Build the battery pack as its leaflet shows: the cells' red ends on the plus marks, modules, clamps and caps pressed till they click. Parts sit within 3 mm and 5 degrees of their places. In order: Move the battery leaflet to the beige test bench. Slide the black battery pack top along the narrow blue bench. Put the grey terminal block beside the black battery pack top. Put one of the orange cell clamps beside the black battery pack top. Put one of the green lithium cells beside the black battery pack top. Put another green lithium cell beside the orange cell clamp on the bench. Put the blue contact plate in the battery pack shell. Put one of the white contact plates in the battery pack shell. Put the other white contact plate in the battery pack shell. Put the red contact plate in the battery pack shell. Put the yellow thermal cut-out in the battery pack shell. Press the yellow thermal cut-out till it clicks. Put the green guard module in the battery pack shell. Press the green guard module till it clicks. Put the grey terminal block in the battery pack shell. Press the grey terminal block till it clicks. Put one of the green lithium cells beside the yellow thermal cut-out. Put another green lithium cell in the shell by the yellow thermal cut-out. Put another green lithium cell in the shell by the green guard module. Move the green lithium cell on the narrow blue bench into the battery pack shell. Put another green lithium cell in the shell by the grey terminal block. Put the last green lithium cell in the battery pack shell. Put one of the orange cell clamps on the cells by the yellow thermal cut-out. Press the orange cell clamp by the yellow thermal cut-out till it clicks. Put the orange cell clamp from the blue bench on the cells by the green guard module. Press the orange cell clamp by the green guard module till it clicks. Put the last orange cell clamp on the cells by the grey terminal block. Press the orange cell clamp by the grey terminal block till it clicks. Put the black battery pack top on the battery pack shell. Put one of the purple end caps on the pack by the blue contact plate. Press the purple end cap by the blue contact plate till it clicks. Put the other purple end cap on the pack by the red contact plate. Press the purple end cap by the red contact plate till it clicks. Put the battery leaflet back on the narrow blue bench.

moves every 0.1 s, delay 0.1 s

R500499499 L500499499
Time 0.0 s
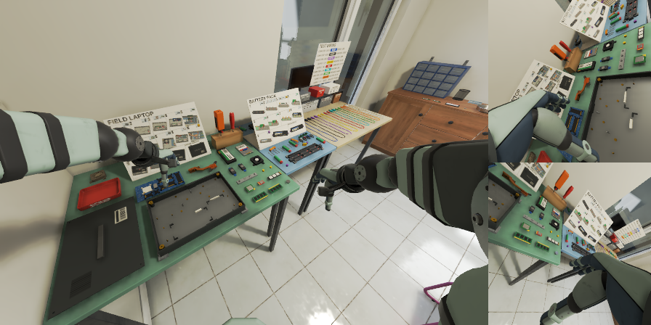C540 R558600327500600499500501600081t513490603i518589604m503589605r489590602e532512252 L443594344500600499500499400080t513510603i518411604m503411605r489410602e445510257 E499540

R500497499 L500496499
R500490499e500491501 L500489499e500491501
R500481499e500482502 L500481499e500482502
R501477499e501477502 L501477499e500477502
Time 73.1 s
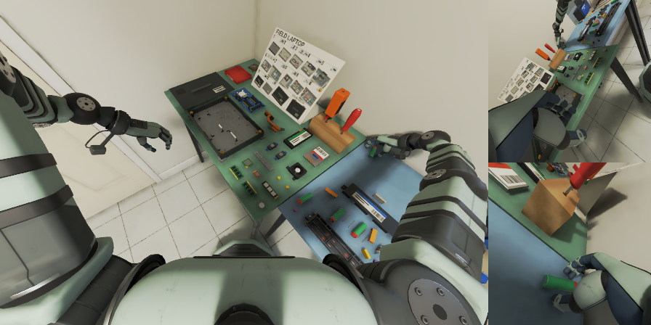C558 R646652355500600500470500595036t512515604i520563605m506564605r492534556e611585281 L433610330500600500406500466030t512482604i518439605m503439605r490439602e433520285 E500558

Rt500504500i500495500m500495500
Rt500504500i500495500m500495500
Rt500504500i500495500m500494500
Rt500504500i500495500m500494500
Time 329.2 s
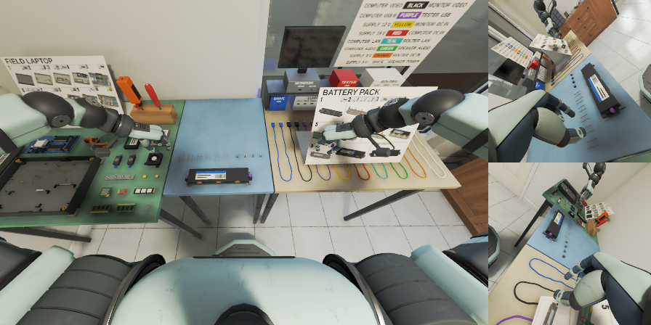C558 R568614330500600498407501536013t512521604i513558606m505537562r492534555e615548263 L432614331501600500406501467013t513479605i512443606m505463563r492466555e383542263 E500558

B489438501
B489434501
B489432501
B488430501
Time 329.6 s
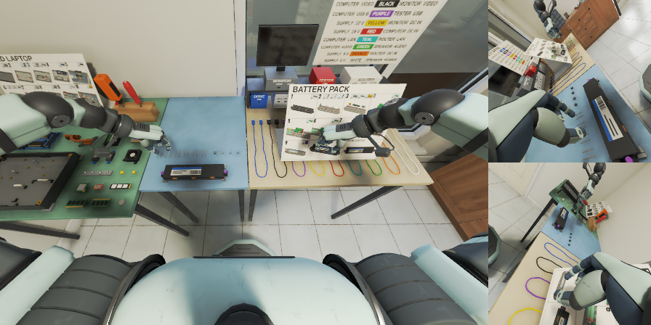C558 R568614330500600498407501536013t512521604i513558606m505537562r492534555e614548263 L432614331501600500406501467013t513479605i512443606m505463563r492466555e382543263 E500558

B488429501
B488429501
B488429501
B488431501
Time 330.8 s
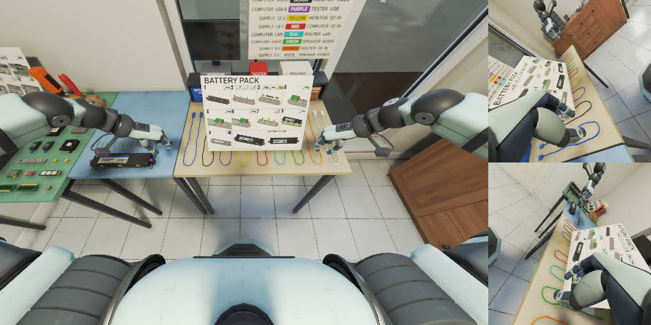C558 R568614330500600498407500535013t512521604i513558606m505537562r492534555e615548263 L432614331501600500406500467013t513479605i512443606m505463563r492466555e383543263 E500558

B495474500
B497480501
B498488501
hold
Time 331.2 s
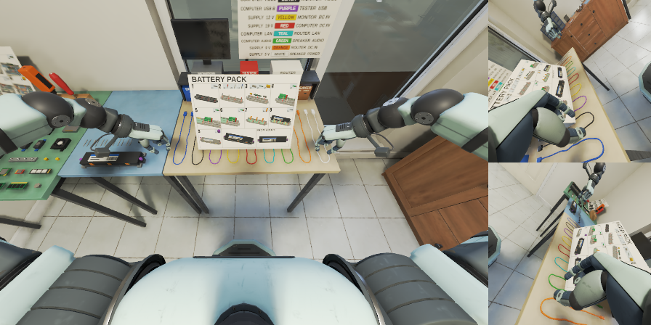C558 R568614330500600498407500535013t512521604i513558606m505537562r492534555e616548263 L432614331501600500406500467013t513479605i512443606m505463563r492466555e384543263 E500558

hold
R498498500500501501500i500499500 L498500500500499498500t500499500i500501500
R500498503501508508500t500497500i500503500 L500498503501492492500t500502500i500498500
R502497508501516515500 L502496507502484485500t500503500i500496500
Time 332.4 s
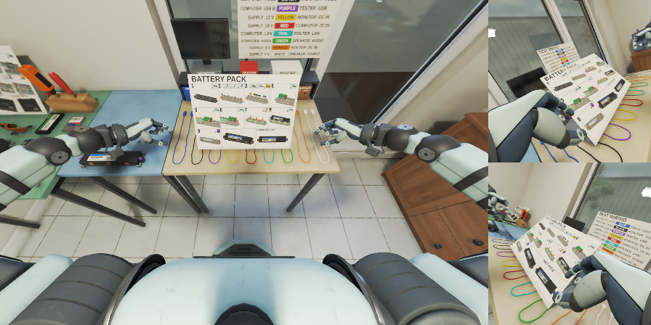C558 R567611342437577509464461585018t512518604i513561606m505537562r492534555e626569251 L435610342561578512464540416018t512482605i513439606m505463563r492466555e375567251 E500558

R501497514486517527500 L502497513487482473500
R500498513484515527500 L502497513486484473500
R499498513483513527500 L503497513484486472500
R499498513482512528500 L503497512483488472500
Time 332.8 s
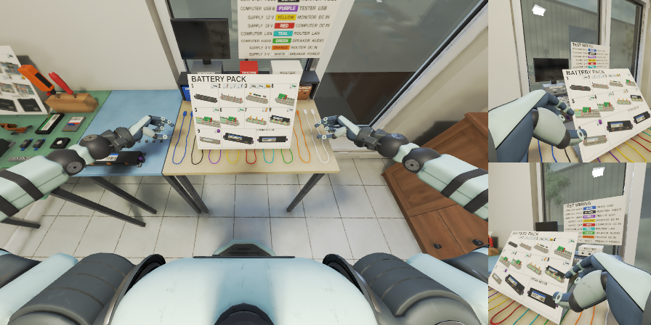C558 R567609348415550513499474597018t512518604i513561606m505537562r492534555e626571252 L437608348584552516501528404018t512482605i513439606m505463563r492466555e375569252 E500558

R499498514481510528500 L503497512482490472500
R499498513481507527500 L504497512481491472500
R498498513480505527500 L504498513480493472500
R498498514479504528500 L504498513480496471500
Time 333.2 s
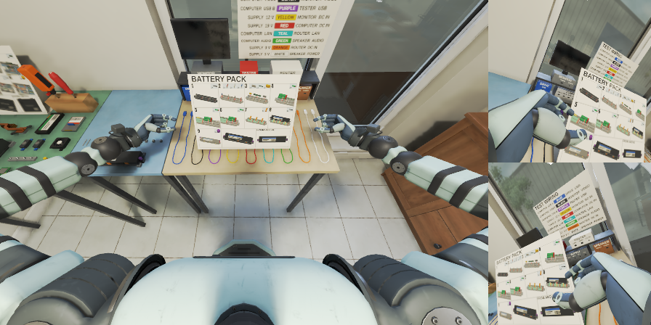C558 R566608355403517516517505598018t512518604i513561606m505537562r492534555e624572258 L439606354596520519520496402018t512482605i513439606m505463563r492466555e377569258 E500558

R498499516479501528500 L504498514480499471500
R498501518480499527500 L504500517480501472500
R497506525482497525500 L503505525482502475500
R497511532485496521500 L503511532485503478500
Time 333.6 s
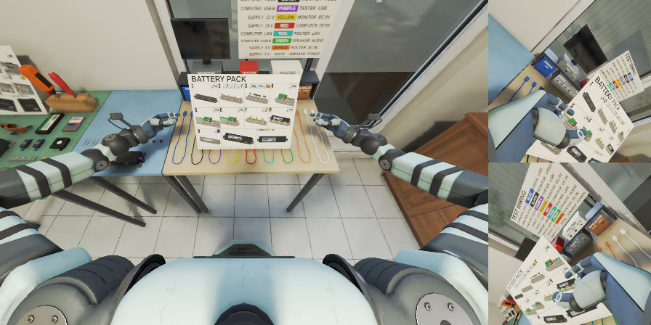C558 R565607362403482517509539592018t512518604i513561606m505537562r492534555e621574267 L441605361597486519512461409018t512482605i513439606m505463563r492466555e380570267 E500558

R497516535490497513500 L502515535490502486500
R498517533 L501517533495501494500
R498514527499500502500 L500514527
R499512521 L499512521
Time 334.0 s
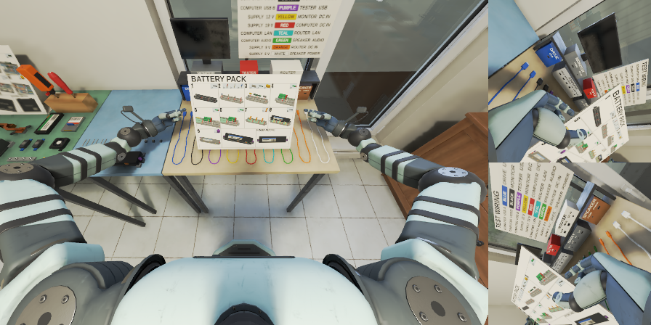C558 R564613376406469516498550587018t512518604i513561606m505537562r492534555e611584281 L441611375594472519502449414018t512482605i513439606m505463563r492466555e389578281 E500558

R500507512500501500500 L499507512
hold
hold
hold
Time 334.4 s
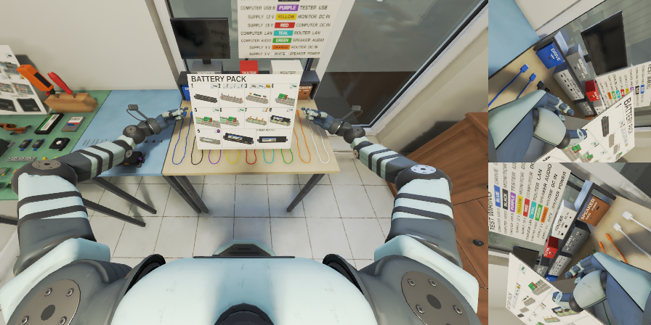C558 R564616381407468517498550587018t512518604i513561606m505537562r492534555e605591287 L441614380594472519502449414018t512482605i513439606m505463563r492466555e394583287 E500558

hold
hold
R492499501 L510498501
R485497502 L520497503501500499500
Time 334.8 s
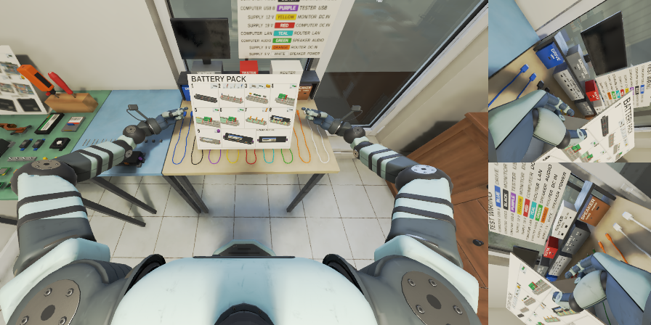C558 R564616382407468517499550587018t512518604i513561606m505537562r492534555e605591287 L441614380594472519502449414018t512482605i513439606m505463563r492466555e394583287 E500558

R481496503 L526496503
R481497504499500500500 L526497503
R480497504 L525496503
R480496504 L522497503501500500500
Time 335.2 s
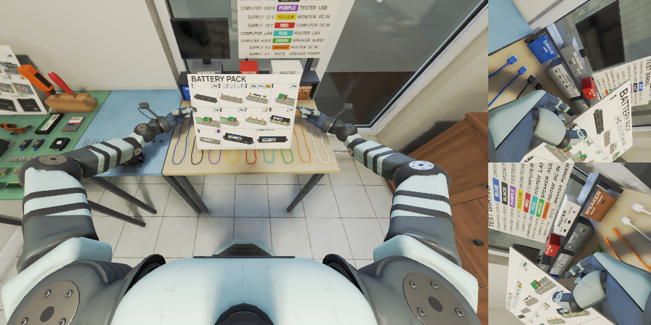C558 R557615384407468517498551586018t512518604i513561606m505537562r492534555e603589289 L452613382594471519502449414018t512482605i513439606m505463563r492466555e396582290 E500558

R481497503 L514497501
R483497502 L506498499
R485497500m500500502 L504498498
Rr500500502 Lr500501504
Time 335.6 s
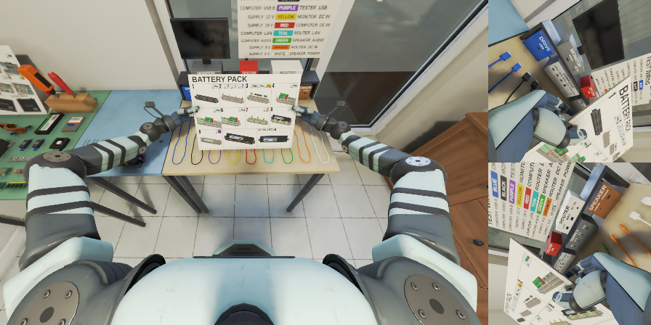C558 R551615385407469518500551586018t512518604i513561606m505536560r492534554e601588291 L455613383594472519503450413018t512482605i513439606m505464563r492466551e398581291 E500558

hold
Rm500501504r500500503
Lr499501506
Ri500498500 Lt500499500i500502500r499500507
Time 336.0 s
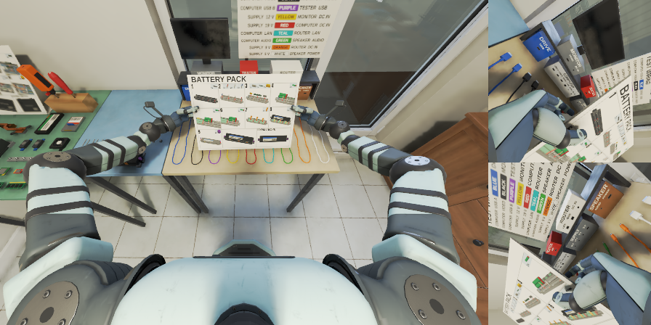C558 R551615386406470518500551586018t512518604i513561606m505536560r492534554e601588291 L455613383594472519503450413018t512482605i513439606m505464563r492467551e398581291 E500558

Rt500504500i500495500m500500503r500500502 Lt500495500i500506500r500499505
Rt500505500i500494500m500500502r500500501 Lt500494500i500507500
Rt500505500i500494500 Lt500494500i500507500
Rt500504500i500494500 Lt500495500i501507500
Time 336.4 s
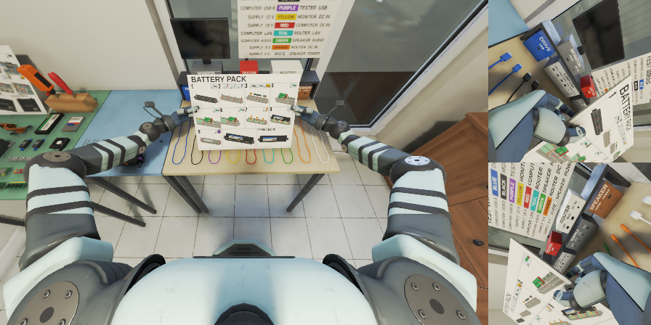C558 R551615386406470518500551586012t512522604i513556606m505536560r492534554e601588291 L455613383594472519502450413010t513477605i513445606m505464563r492466551e398581291 E500558

Rt500504500i500493500 Lt500495500i501507500
Rt500504500i501493500 Lt500495500i501507500
Rt500504500i501493500 Lt500500499i501507499
Rt500505500i501493499 Lt500496499i500504499
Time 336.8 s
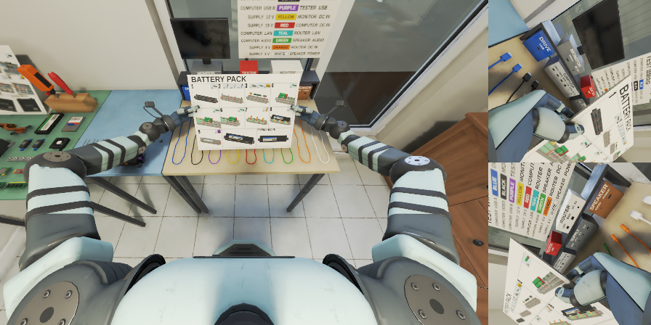C558 R551615386406470518500551586004t512526604i513548606m505536560r492534554e601588291 L455613383594472519502450413003t513474605i514453606m505464563r492466551e398581291 E500558

Rt500505500 Lt501487496i502511495m500500499r499500503
Rt500505500i500497499 Lt503475490i504520489m500500497r499500501
Rt500505500i500499500 Lt504466482i506527481r499499500
Lt505465481m500500497r500499499
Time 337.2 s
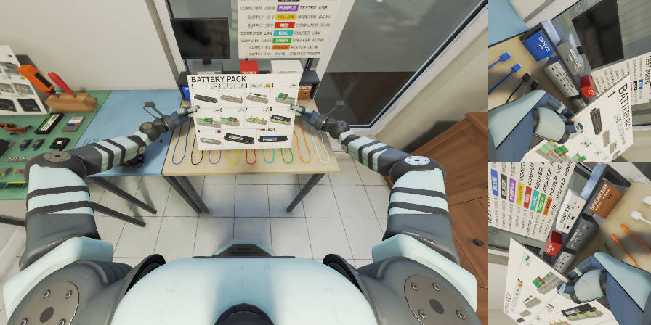C558 R551615386406470518500551586000t513531605i514545606m505536560r492534554e601588291 L455613383594472518502450413000t513472604i515462603m505463561r491465550e398582291 E500558

Rt502513495i503485494m500500501r500500501 Lm500500497r500500499
Rt503525487i506472485m500500499r500501498 Lr500500499
Rt505533480i508466477m500500498r500500498 Lm500500497r500500499
Rm500500498r500500498 Lr500500499
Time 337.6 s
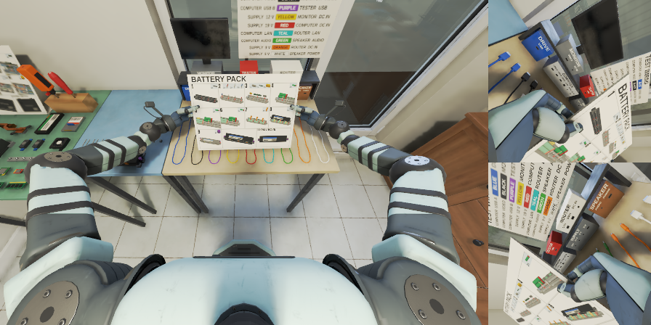C558 R550615386406469517499551586000t513533604i514542605m505537559r492534552e601588291 L455613383594472518502451413000t513471604i515462602m505463558r491463548e398582291 E500558

Rt505534480m500500498r500500498
Rm500500498r500500498 Lm500500498
R493494498500499501500m500500498r500500498 L505495498
R494489497 L505490498
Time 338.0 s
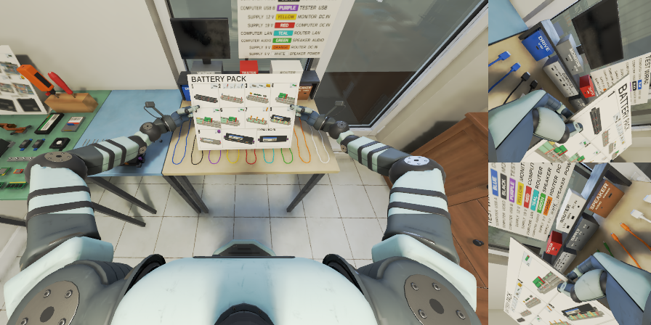C558 R550615386407469518499551586000t513533604i514542605m505537556r492534550e601588291 L455613383594471518502450413000t513471604i515462602m505462557r491463547e398582291 E500558

R494481497m500500498r500501498 L505482498m500500498
R494475497 L506474498
R494471497 L505471498
R494471497m500501499r500501499 L505472498
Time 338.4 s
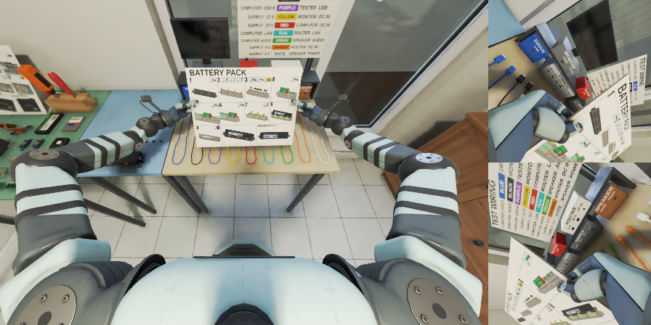C558 R550607386407469517499551586000t513533604i514542605m505537554r492535548e603583290 L455605383594471519502450413000t513471604i515462602m505461555r491463547e397578290 E500558

R494478498 L505479498
R494488498
hold
hold
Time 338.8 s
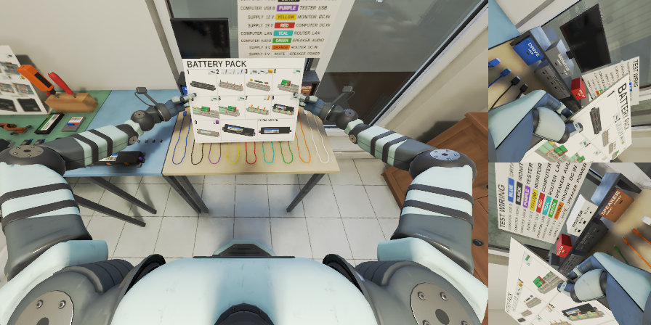C558 R550601386407469517499551586000t513533604i514542605m505538553r492536547e604578289 L455599383594471519502450413000t513471604i515462602m505461555r491463547e395573289 E500558

hold
B500501500
B501506500
L505497498 B503514500
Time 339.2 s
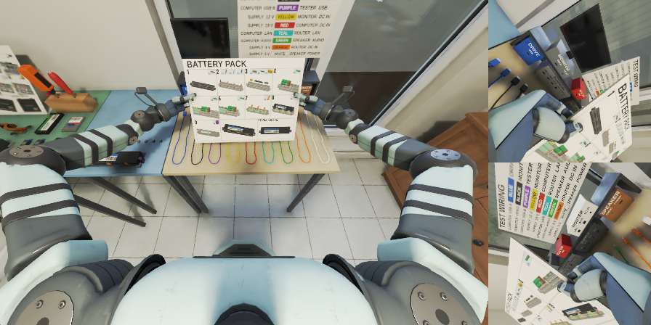C558 R550601386407469517499551586000t513533604i514542605m505538553r492536547e604578289 L455599383594471519502450413000t513471604i515462603m505461555r491463547e395573289 E500558

B505523500
R490498498500499500500 B507530501
R490497498 B508537501
L503498499 B509543501
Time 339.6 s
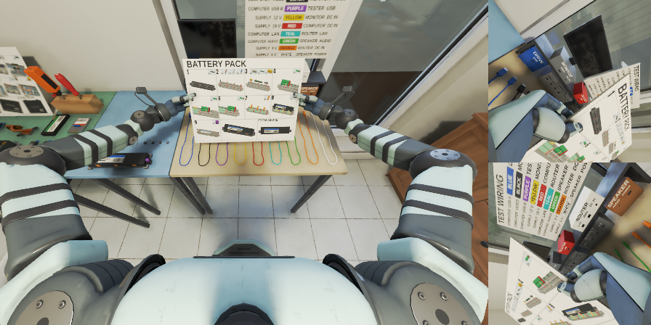C558 R550601386407469518499551586000t513533604i514542605m505538553r492536547e606578289 L455599383594471519502450413000t513471604i515462603m505461555r491463547e397573289 E500558

B511549501
B512554501
B513559501
B514563501
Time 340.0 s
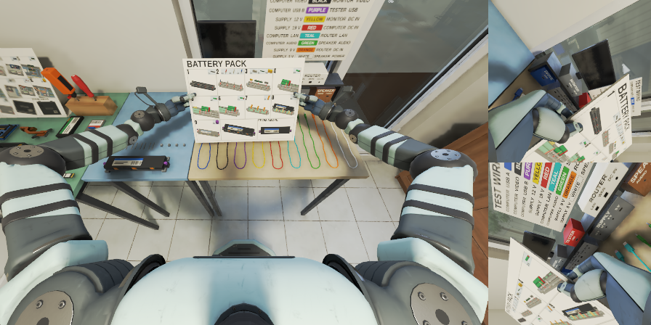C558 R550601386407468518499551586000t513533604i514542605m505538553r492536547e607578289 L455599383594471519502450413000t513471604i515462603m505461555r491463547e398573288 E500558

B515566501
B515569501
B515571501
B516572501
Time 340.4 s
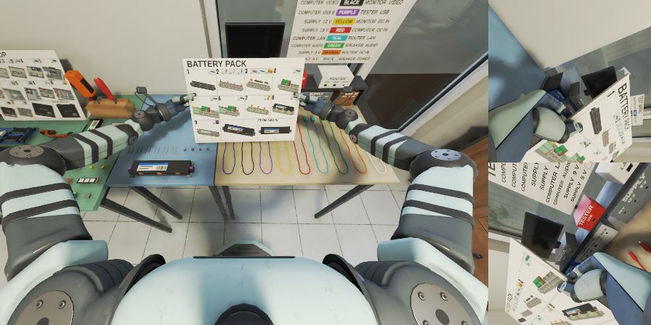C558 R550601386407468518499551586000t513533604i514542605m505538553r492536547e608578288 L455599383594471519502450413000t513471604i515462603m505461555r491463547e399573288 E500558

B516572501
Li505523484m500501499 B516572501
B515570501
B515568502
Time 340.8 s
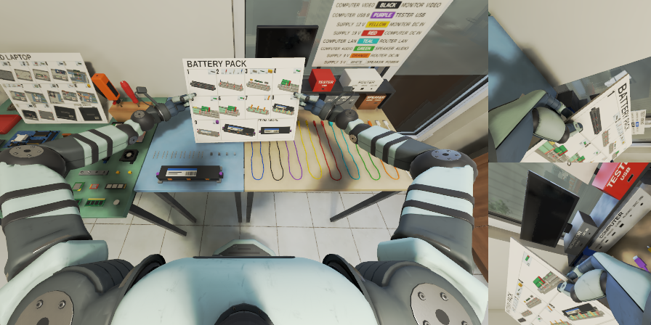C558 R550601386407469518499551586000t513533604i514542605m505538553r492536547e609578288 L455599383594471519502450413000t513471604i515462603m505461555r491463547e399573288 E500558

B514566502
B514562501
B513557500
B511552501
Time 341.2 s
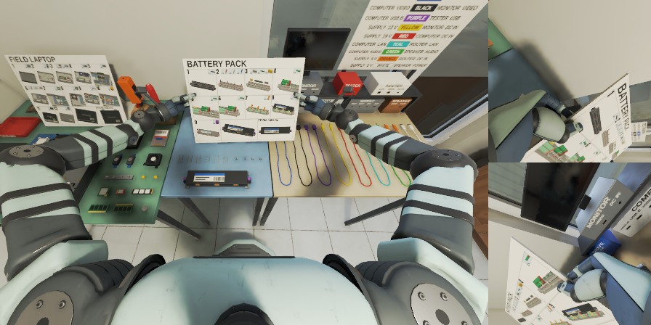C558 R551601386407469518499551586000t513533604i514542605m505538553r492536547e608578288 L456599383594471519502450413000t513470604i515462603m505461554r491463547e399573288 E500558

B510547501
B509541501
B508534500
B506527500
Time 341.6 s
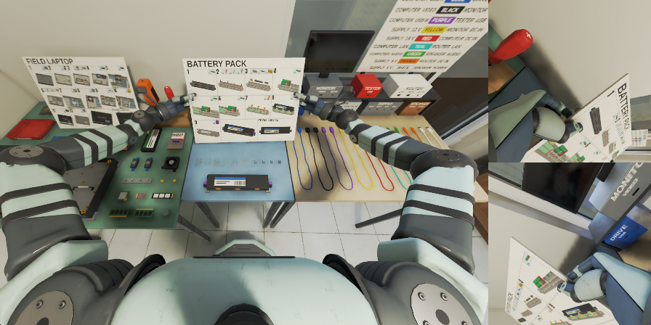C558 R550601386407469518499551586000t513533604i514542605m505538553r492536547e607578289 L456599383594471518502450413000t513470604i515462603m505461554r491463547e398573288 E500558

B504520500
B502513500
hold
hold
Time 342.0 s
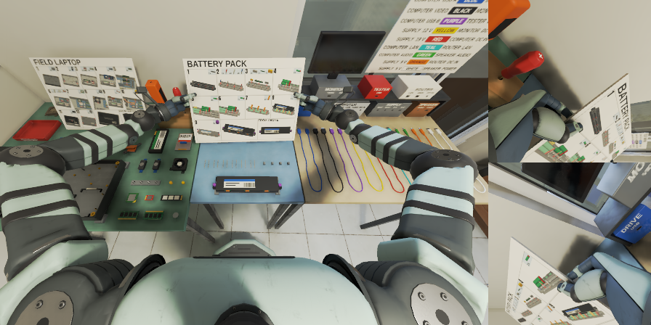C558 R551601385407469518499551586000t513533604i514542605m505538553r492536547e606578289 L456599383594471518502450413000t513470604i515462603m505461554r491463547e396573289 E500558

hold
hold
R493498498
hold
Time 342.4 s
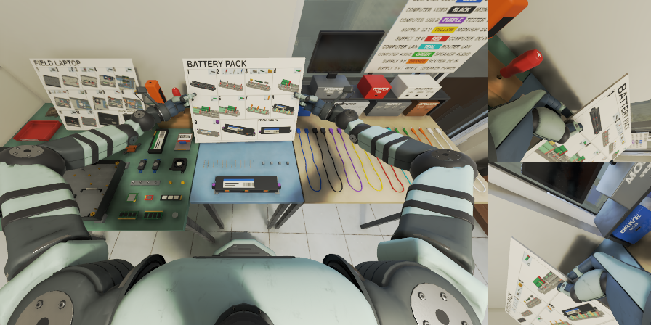C558 R550601386407468518499551586000t513533604i514542605m505538553r492536547e604578289 L455599383594471519502450413000t513470604i515462603m505461554r491463547e395573289 E500558

Rt503533480i507467477
hold
hold
R494506497 L505506498
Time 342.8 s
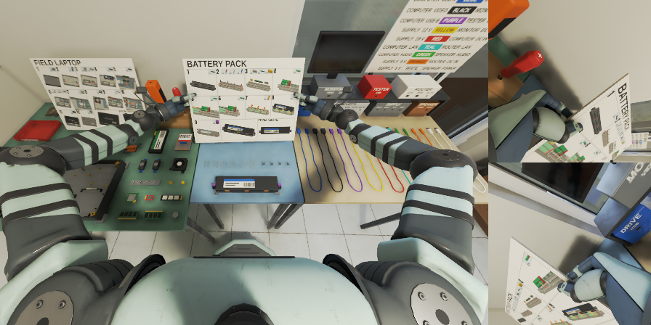C558 R550601386407469518499551586000t513534604i514542605m505538553r492536547e605578289 L455599383594471519502450413000t513470604i515462603m505461554r491463547e395573289 E500558

R494515497 L505515498
R494521498 L505522498
R494521498 L505522499
R494519497 L505520498
